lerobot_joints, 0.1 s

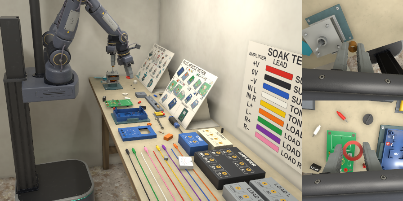R joints -3 18 -4 120 -34 29 18, 438 -230 193, 27 3 -96, 10 -100 0, 35. L joints -16 33 4 107 -28 51 9, 428 98 187, 0 0 -100, -50 -86 0, 15. Torso joints 575. Base. Camera -75 -1843 646, 35 87 -34, 93 -36 3
{"right_j1.pos": -2.8, "right_j2.pos": 18.4, "right_j3.pos": -4.3, "right_j4.pos": 119.6, "right_j5.pos": -34.0, "right_j6.pos": 29.4, "right_j7.pos": 18.5, "right_grip.pos": 32, "left_j1.pos": -16.1, "left_j2.pos": 33.3, "left_j3.pos": 3.8, "left_j4.pos": 106.6, "left_j5.pos": -27.7, "left_j6.pos": 50.5, "left_j7.pos": 8.9, "left_grip.pos": 13, "t1.pos": 575.3, "forward.pos": 0.0, "left.pos": 0.0, "turn_left.pos": 0.0}

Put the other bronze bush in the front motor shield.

{"right_j1.pos": -2.8, "right_j2.pos": 18.4, "right_j3.pos": -4.3, "right_j4.pos": 119.6, "right_j5.pos": -34.1, "right_j6.pos": 29.4, "right_j7.pos": 18.5, "right_grip.pos": 1, "left_j1.pos": -10.2, "left_j2.pos": 28.7, "left_j3.pos": 4.3, "left_j4.pos": 105.6, "left_j5.pos": -27.0, "left_j6.pos": 54.1, "left_j7.pos": -1.5, "left_grip.pos": 0, "t1.pos": 575.2, "forward.pos": -0.1, "left.pos": 0.1, "turn_left.pos": 0.0}
